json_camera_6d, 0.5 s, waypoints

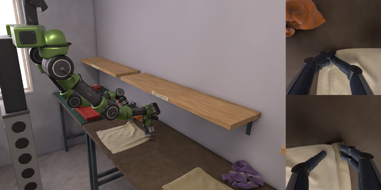R 39 289 1622, 3 94 35, 56 27 -78, 34, tips 0 -26 146, 12 25 147, -12 25 147. L -90 202 1777, 27 85 46, 51 28 -81, 0, tips 0 0 144, 12 -7 147, -12 -14 143. Base. Camera 1607, 0 -94 -33
{"right": {"position": [0.039, 0.289, 1.622], "rotation": [0.829, -0.214, 0.516, 0.558, 0.273, -0.784], "gripper": 0.034, "thumb": [0.000, -0.026, 0.146], "index": [0.012, 0.025, 0.147], "middle": [-0.012, 0.025, 0.147]}, "left": {"position": [-0.090, 0.202, 1.777], "rotation": [0.819, -0.450, 0.356, 0.509, 0.282, -0.814], "gripper": 0.000, "thumb": [0.000, 0.000, 0.144], "index": [0.012, -0.007, 0.147], "middle": [-0.012, -0.014, 0.143]}, "base": [0.000, 0.000, 0.000]}

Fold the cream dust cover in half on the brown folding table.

{"right": {"position": [0.039, 0.289, 1.622], "rotation": [0.829, -0.214, 0.516, 0.558, 0.273, -0.784], "gripper": 0.014, "thumb": [0.000, -0.016, 0.146], "index": [0.012, 0.013, 0.147], "middle": [-0.012, 0.014, 0.147]}, "left": {"position": [-0.090, 0.202, 1.777], "rotation": [0.819, -0.450, 0.356, 0.509, 0.282, -0.813], "gripper": 0.000, "thumb": [0.000, -0.020, 0.131], "index": [0.012, 0.017, 0.135], "middle": [-0.012, -0.009, 0.141]}, "base": [0.000, 0.000, 0.000]}
